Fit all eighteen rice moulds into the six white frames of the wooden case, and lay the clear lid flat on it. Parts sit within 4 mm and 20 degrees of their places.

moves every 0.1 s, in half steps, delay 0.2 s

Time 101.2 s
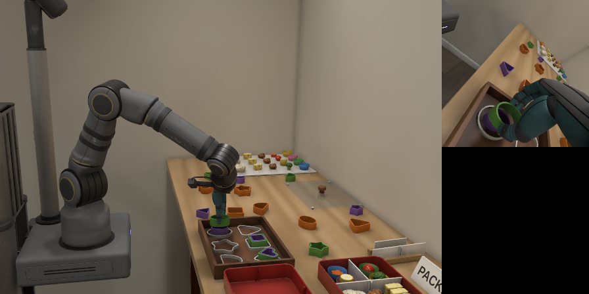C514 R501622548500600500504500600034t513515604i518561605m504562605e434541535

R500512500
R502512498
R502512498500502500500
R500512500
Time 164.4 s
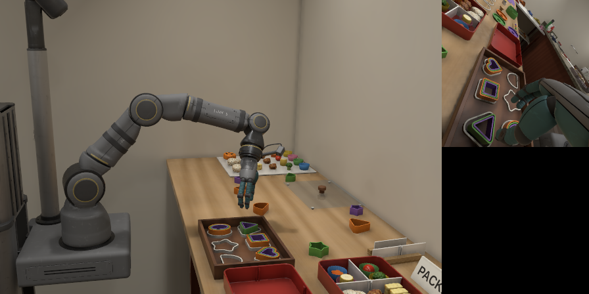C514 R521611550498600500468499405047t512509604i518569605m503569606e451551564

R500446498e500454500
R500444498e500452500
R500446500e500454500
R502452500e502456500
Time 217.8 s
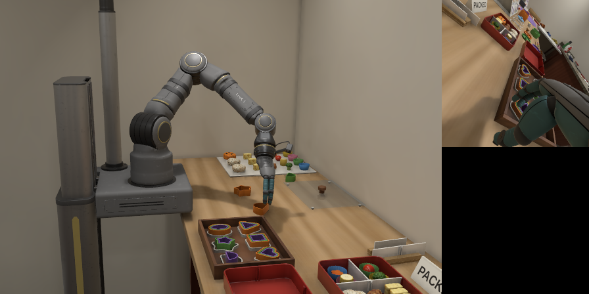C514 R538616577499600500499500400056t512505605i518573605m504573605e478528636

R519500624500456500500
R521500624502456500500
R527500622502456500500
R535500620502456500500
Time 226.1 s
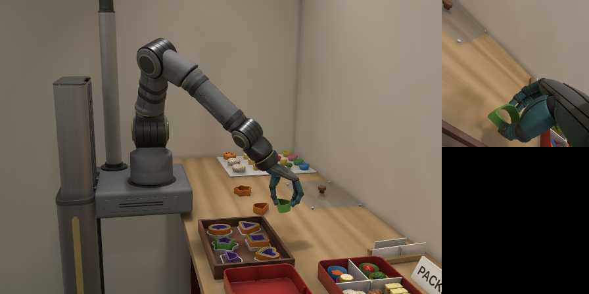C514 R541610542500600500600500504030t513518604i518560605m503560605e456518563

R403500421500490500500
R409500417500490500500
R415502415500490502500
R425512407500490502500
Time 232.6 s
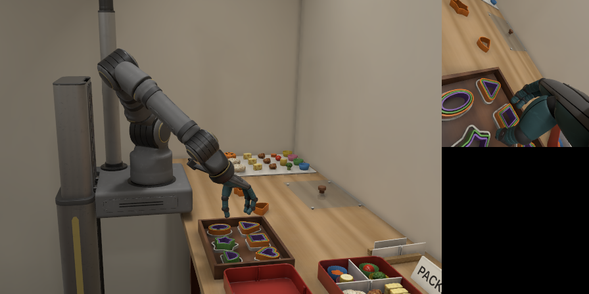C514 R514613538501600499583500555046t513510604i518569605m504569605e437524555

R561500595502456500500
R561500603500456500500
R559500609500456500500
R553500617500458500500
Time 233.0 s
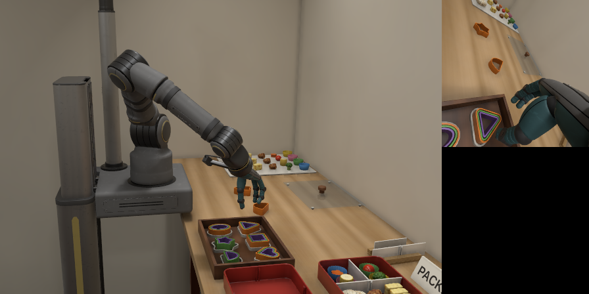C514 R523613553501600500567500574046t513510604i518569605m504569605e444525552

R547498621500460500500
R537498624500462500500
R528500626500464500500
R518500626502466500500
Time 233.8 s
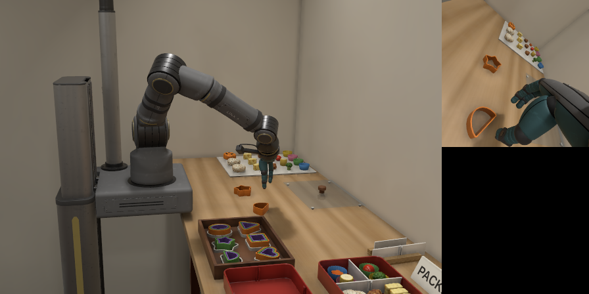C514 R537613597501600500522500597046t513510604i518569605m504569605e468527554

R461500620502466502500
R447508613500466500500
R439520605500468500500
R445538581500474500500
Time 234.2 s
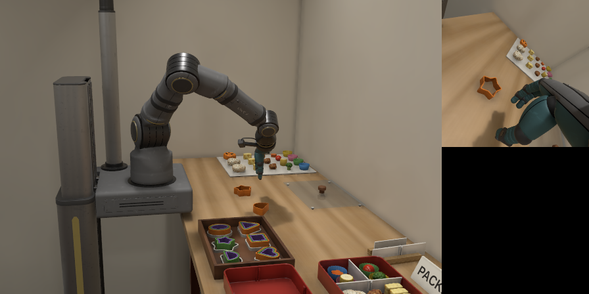C514 R533613620500600500500500600046t513510604i518569605m504569605e478527560

R457550555502480500500
R476548528
R490538512
R498522504
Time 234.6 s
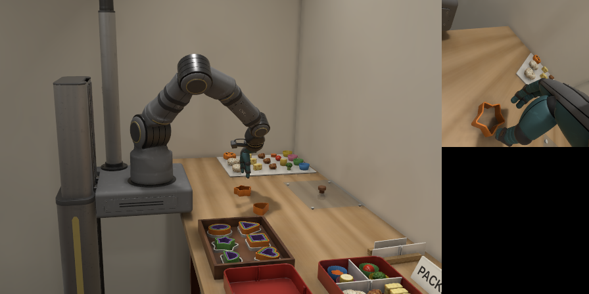C514 R523620638500600500482500598046t513510604i518569605m504569605e487530566

R500510500
hold
hold
hold
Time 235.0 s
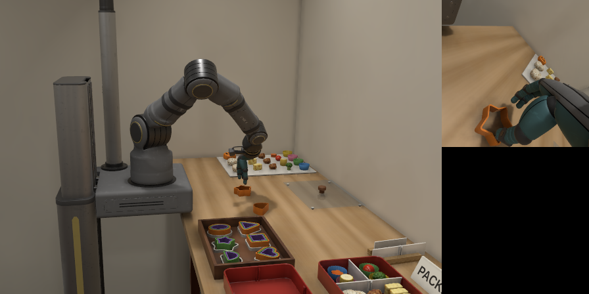C514 R522624638500600500481500598046t513510604i518569605m504569605e488531566

hold
hold
R502498498
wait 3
R500510500t500495500i500505500m500505500
R500520500t500491500i500509500m500509500
R500530500
R500534500500500502500
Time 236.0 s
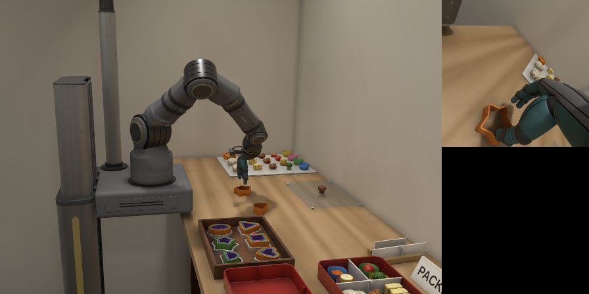C514 R522624638500600500481500598049t513509604i518570605m504570605e488531566

R500530500
R502524500
hold
hold
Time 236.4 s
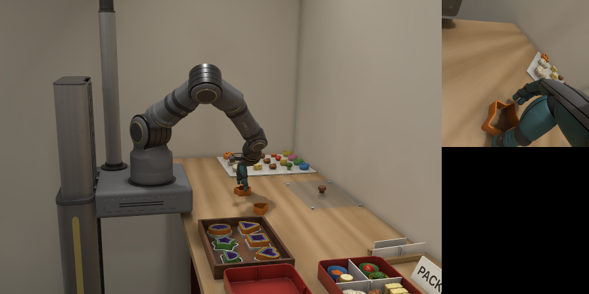C514 R522630638500600500481500598064t512501604i518577605m504578605e492534566

hold
Rt500503500i500498500m500497500
R500500500t500506500i500495500m500495500
Rm500495500
Rt500505500i500495500m500495500
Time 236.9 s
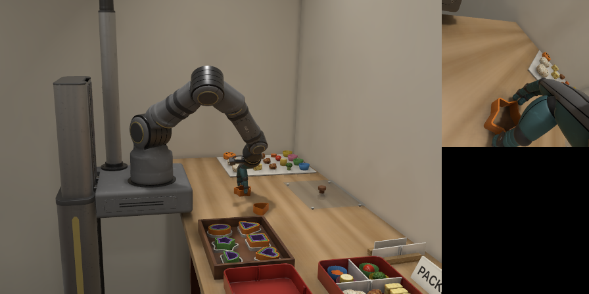C514 R522632638500600500481500598061t513502604i518576605m504576605e492535566

Rt500505500i500495500m500495500
Rt500505500i500495500m500495500
Rt500499500i500499500m500495500
Rt500504500i500498500m499500500
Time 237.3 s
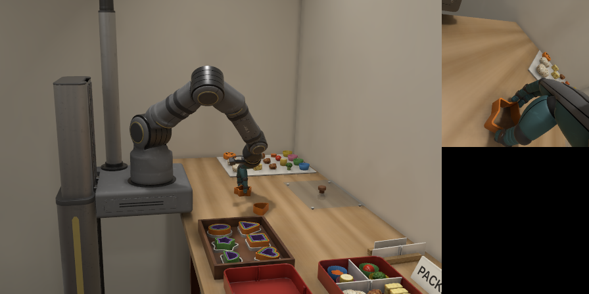C514 R522632638500600500481500598050t513508604i518571605m504570605e493535566

R500498500t500507500i500497500
R500488500m500501500
R500474498t500507500i499496500m501497500
R502450496
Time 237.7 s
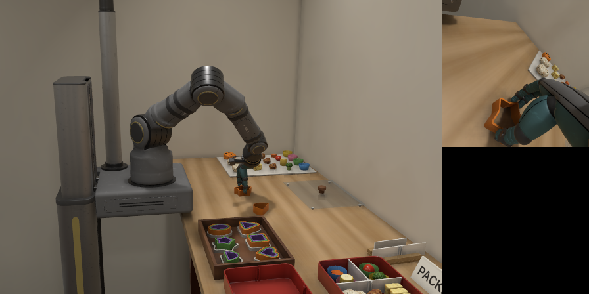C514 R522632638500600500481500598048t513509605i518570605m503570605e493535566

R508434490
R522426466500502500500
R537430438500506500500
R541450410500508500500
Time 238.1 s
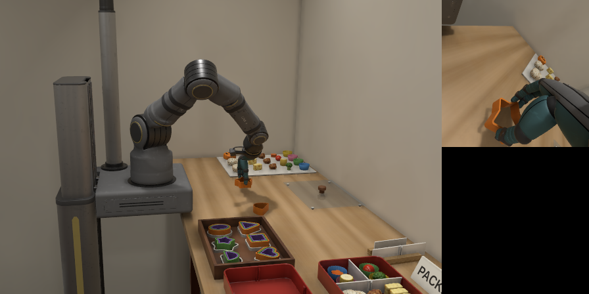C514 R523622637500600500481500598047t513510605i518569606m503570605e488531565

R537472394500508500500
R523490382500508500500
R511496378500508500500
R495500378500510500500
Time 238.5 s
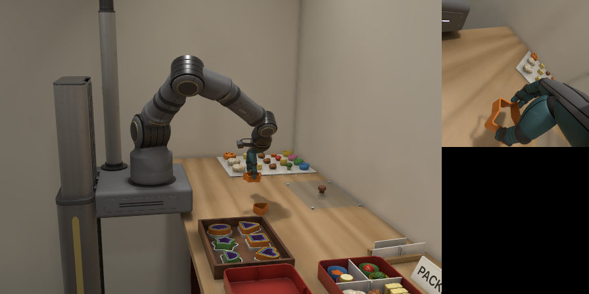C514 R529614621500600500486500599047t513510605i518569606m503570605e480528560

R485500380500510500500
R475500382498510502500
R465500384498508502500
R455500387498508502500
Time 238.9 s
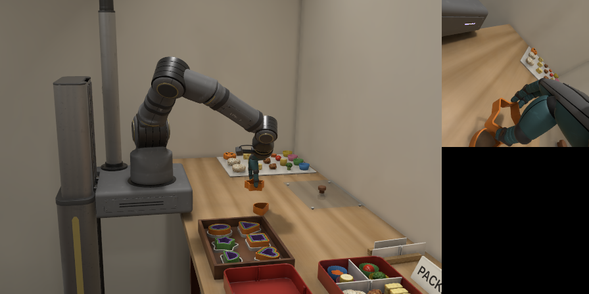C514 R528614598501600501492499600047t513510605i518569606m503570605e469529553

R447500391500510500500
R443500393500510500500
R441500395500510500500
R447500393498510502500
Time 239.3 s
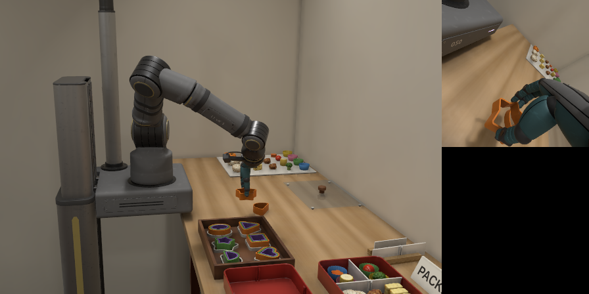C514 R519614577500600500498500600047t513510605i518569606m503570605e457528550

R457500389498510502500
R469500384498510502500
R475502382500510500500
R481506380500510500500
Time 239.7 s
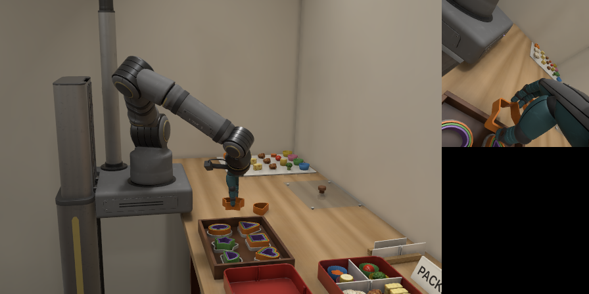C514 R510614557500600500504500600047t513510605i518569606m503570605e446529549

R483512384500510500500e496542468
R487524402498508502500e502544468
R491534426498506502500
R497534458
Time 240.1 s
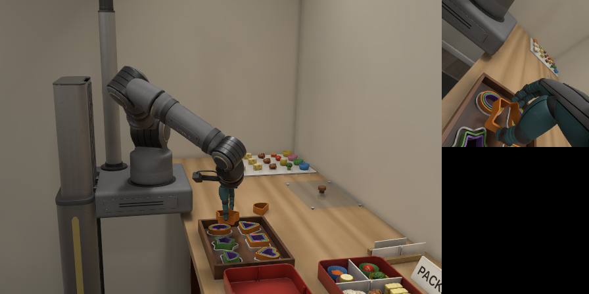C514 R506615535501600501511499599047t513510605i518569606m503570605e444534544

R498530480498502500500
hold
R502508500
hold
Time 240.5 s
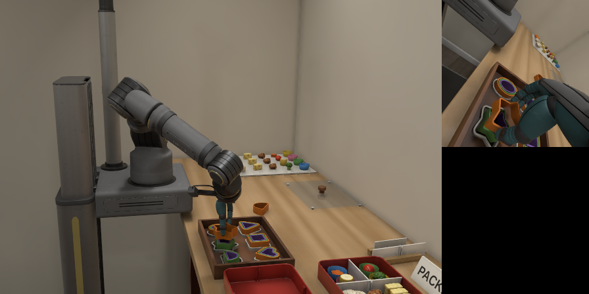C514 R504621527500600500513500599047t513510605i518569606m503570605e445541540

hold
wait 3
R500500500500498500500
R500504500502494500500
R500508500502492500500
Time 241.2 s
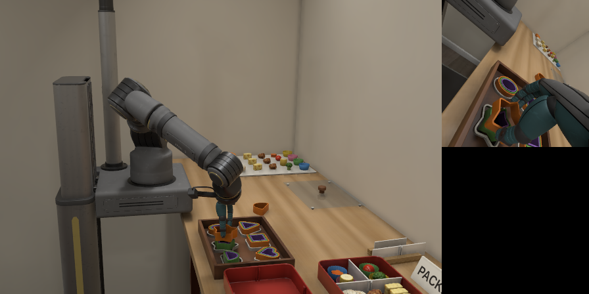C514 R504622527500600500513500599047t513510605i518569606m503570605e445541540

R500510500
R500510500
R500510502
R502512502
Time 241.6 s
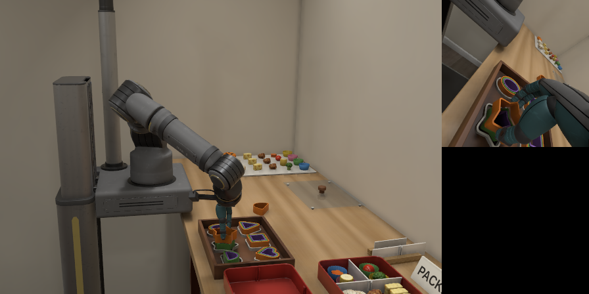C514 R504623527500600501510499600047t513510605i518569606m503570605e446542539

R502512502
R502512500
R502512500
R502512500500498500500
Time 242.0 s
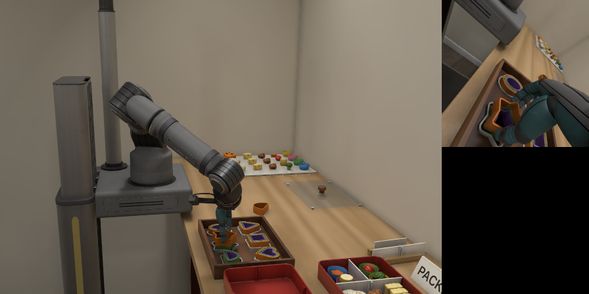C514 R504625527500600501510499600047t513510605i518569606m503570605e446544538

R502514500
R500512500
R500510500
R500506502
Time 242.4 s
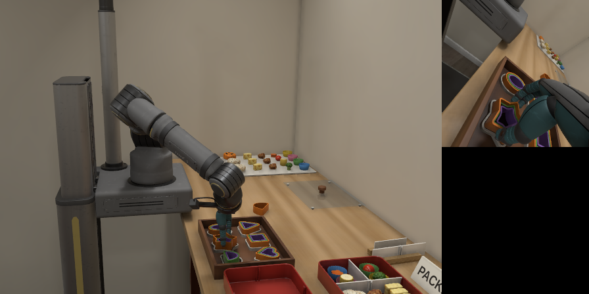C514 R504628527500600501509499600047t513510605i518569606m503570605e447545538

R502504502
hold
hold
hold
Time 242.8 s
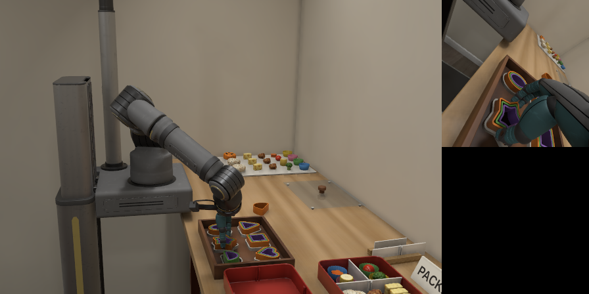C514 R504629527500600501509499600048t512509605i518569606m503570605e447546537

Rt500503500i500498500m500498500
Rt500501500i500499500m500499500
Rt500499500i500501500m500501500
Rt500498500i500502500m500502500
Rt500498500i500503500m500503500
Rt500498500i500503500m500503500
Rt500498500
hold
R502494500
R502482500
R502464506500498500500
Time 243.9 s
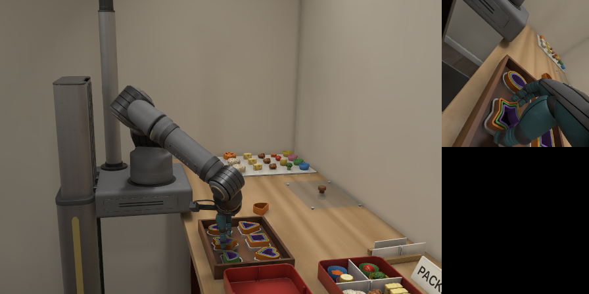C514 R504629527500600501509499600055t512506605i518573606m503574605e447546537

R506446514500494500500
R514442534500484500500
R525452556500472502500
R533470574500462500500
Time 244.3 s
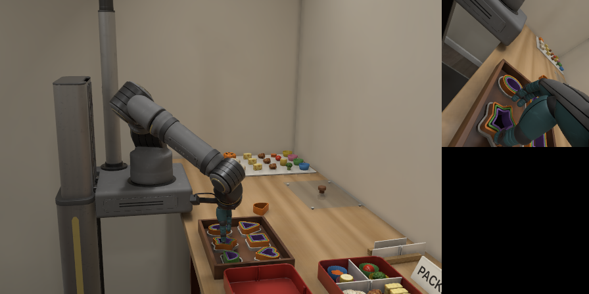C514 R505622529500600501506499600055t512506605i518573606m503574605e447541540

R535486582500458500500
R535494584500458500500
R535498584500458500500e542502505
R537500582500458500500
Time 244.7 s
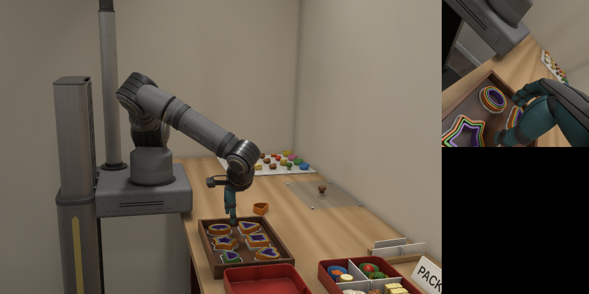C514 R510617542500600500483500599055t512506605i518573606m503574605e453537542

R535500582500458500500
R535498582500458500500
R535500584500458500500
R535500584500458500500
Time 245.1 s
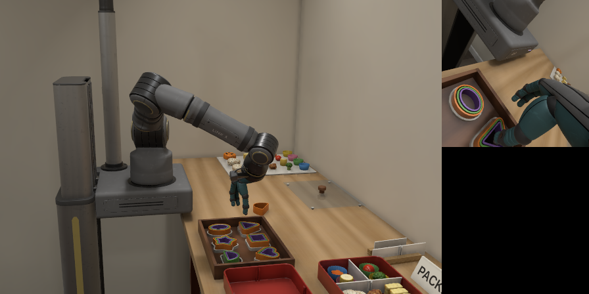C514 R516617555500600500460500592055t512506605i518573606m503574605e459538543

R535500582500458500500
R535500582500458500500
R535498582502458500500
R535502582502458500500
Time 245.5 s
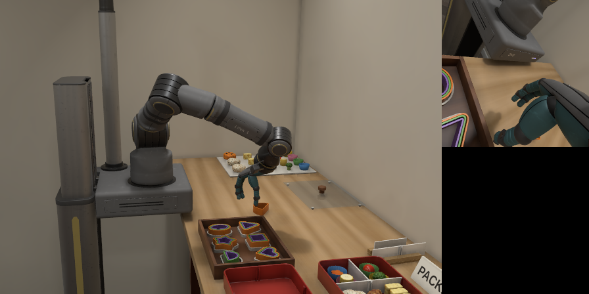C514 R522617571500600500437500577055t512506605i518573606m503574605e471539546

R535506582500458500500
R531514576500462500500
R527524564500468498500
R519530544500476498500
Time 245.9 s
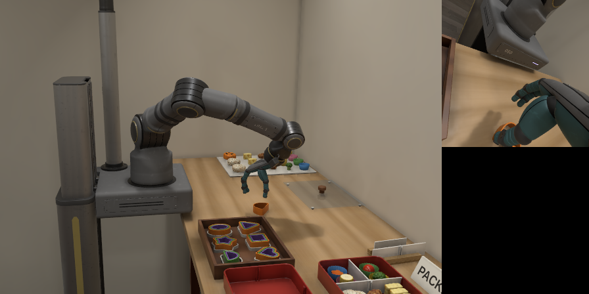C514 R529617586499600500418500558055t512506605i518573606m503574605e484542551

R512532526
R504524510500494500500
hold
hold
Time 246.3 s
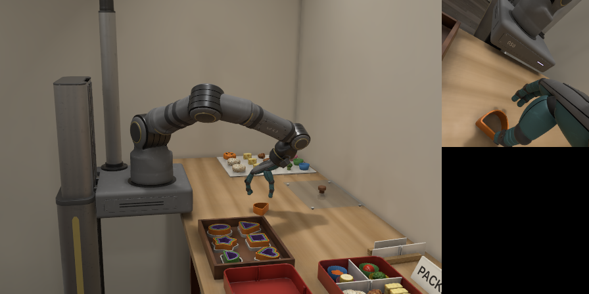C514 R533622595500600500410500543055t512506605i518573606m503574605e493546556

R500500500
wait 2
R500508500m500499500
R500518500t501504500i499498500m500498500
R500530502t500501500i500499500
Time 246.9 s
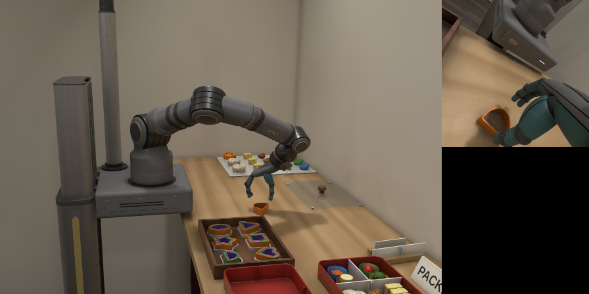C514 R533624596500600500409500542055t512506605i518573606m503574605e493547557

R500534502t500502500i500499500e508524494
R500532500t500505500i500496500m500497500e506522494
R500524500t500501500i500500499m500499500
Rt500505500i500497500m500498500
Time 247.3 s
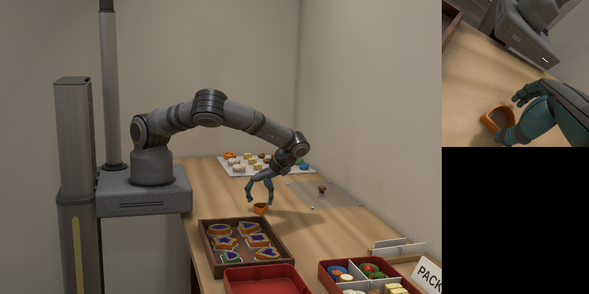C514 R533629596500600500409500542052t513507605i518572606m503572605e494550556

Rt500498500i500501500m500501500
hold
R500500500m500501500
hold
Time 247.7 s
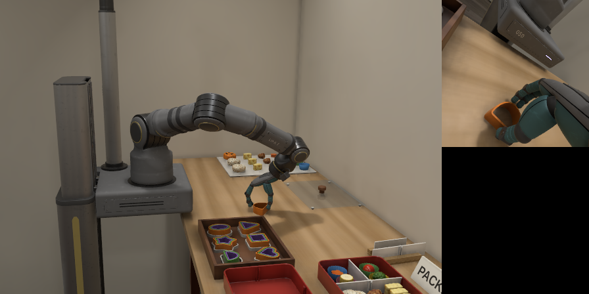C514 R533632596500600500409500542050t513508605i518571605m503571605e495552556

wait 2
Rt500504500i500495500m500495500
hold
Rt500504500i500495500m500495500
Rt500504500i500495500m500494500
Rt500504500i500495500m500495500
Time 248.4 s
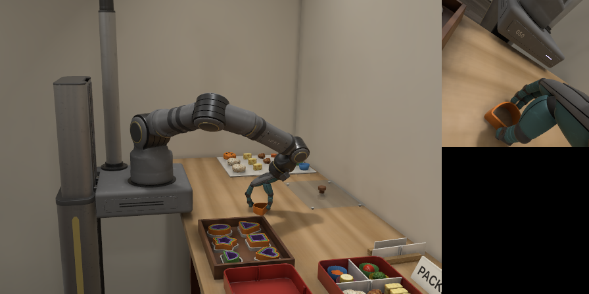C514 R533632596500600500409500542043t513511605i518567605m503567606e495552556

Rt500504500i500495500m500494500
Rt500502499i500499499m500499499
Rt500507499i500497499m500499499
R502494500
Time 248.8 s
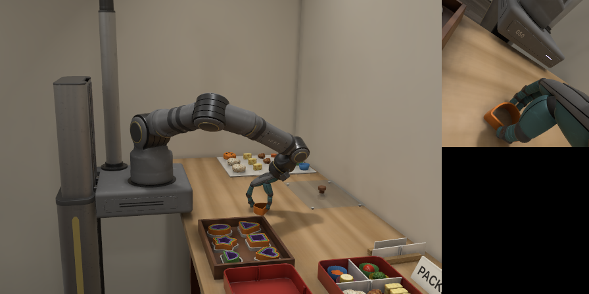C514 R533632596500600500409500542038t513512605i518563606m503562606e495552556

R500482500i500496500m500498500
R500462498
R500440498500502500500m501497499
R498422490500508500500
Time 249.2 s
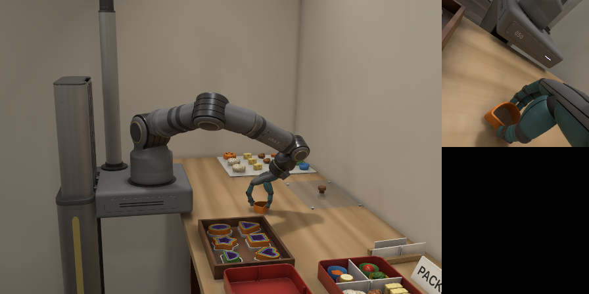C514 R533630596500600500409500542037t512513605i518563605m503563605e495551556

R494408478500518500500
R490418464500528500500
R489444454500538500500
R487474450502542502500
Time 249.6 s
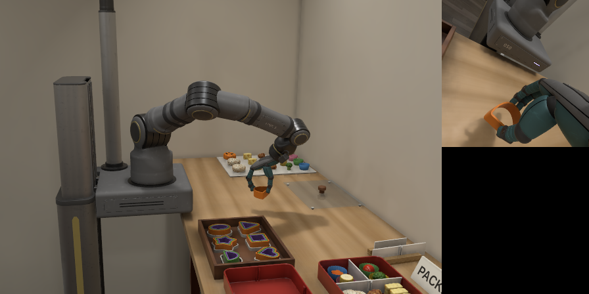C514 R532615593500600500413501549037t512513605i518563605m504563605e490544555

R487492448502542502500
R487498448500542500500
R487500448500542500500
R487500446500544500500t501507499
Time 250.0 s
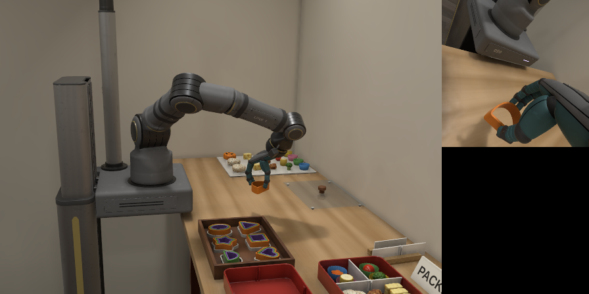C514 R530610583500600500431500572037t512513605i518563605m504563605e478538550

R487500446500544502500e450496479
R487500446500542500500
R487500448500542500500
R487500448500542500500
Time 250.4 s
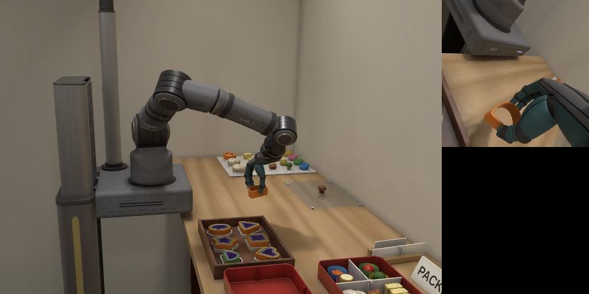C514 R527610574500600500450500587037t513513604i518563605m504563605e471537547

R487500448500542502500
R489500448500542500500
R489498448498544500500
R487498448498544500500
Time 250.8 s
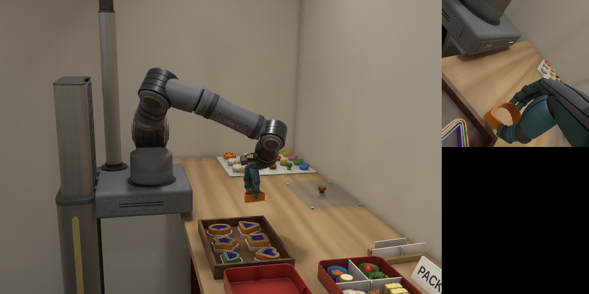C514 R524610564500600500475500597037t513513604i518563605m504563605e463535545

R487500448500542500500
R487500448500542500500
R487500448500542500500
R487500448500542500500
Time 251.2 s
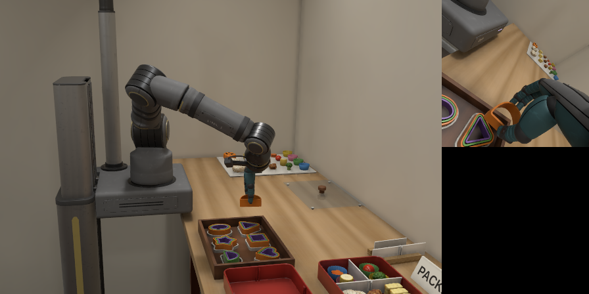C514 R521610553500600500507500600037t513513604i518563605m504563605e453533545

R487500448500542500500
R487500448500544500500
R489500448500544500500
R489500448500542500500
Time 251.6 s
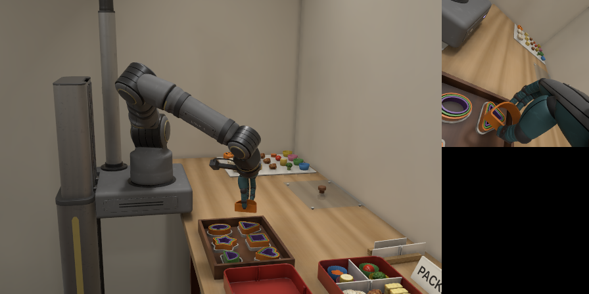C514 R519610545500600500530500595037t513513604i518563605m504563605e449532546

R489500448500542500500
R487500448498542500500
R487498450498544500500
R489498450498542500500
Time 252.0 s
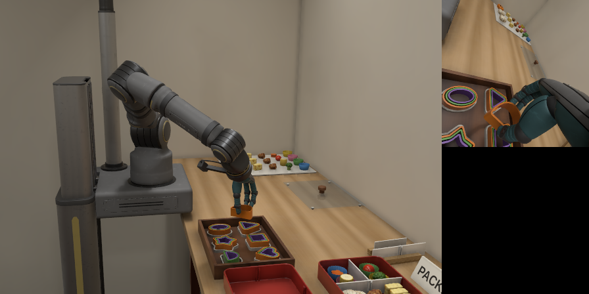C514 R516610535500600500555500583037t513513604i518563605m504563605e444531547

R489500448500542500500
R489500448500542500500
R487500448500544500500
R487500448500544500500
